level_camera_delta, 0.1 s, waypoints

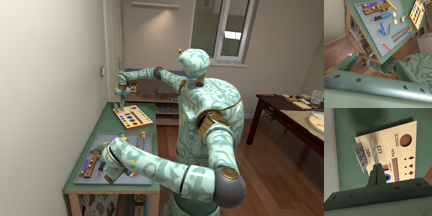R -275 624 1437, 0 100 1, 87 0 49, 0. L -114 515 568, -8 80 60, 62 -43 66, 105. Base. Camera 735, 3 41 91, 100 -6 0

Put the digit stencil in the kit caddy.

R501507497503499502500 L500500500500499500500 B500500500
